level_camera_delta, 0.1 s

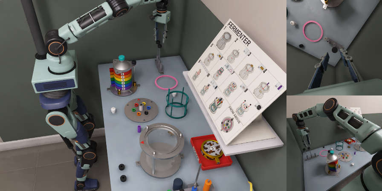R 111 836 1500, 0 100 -1, -83 1 55, 45. Base. Camera 1065, 0 67 75, 100 0 0

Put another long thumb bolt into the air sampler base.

R498512500500500499495 B500500500
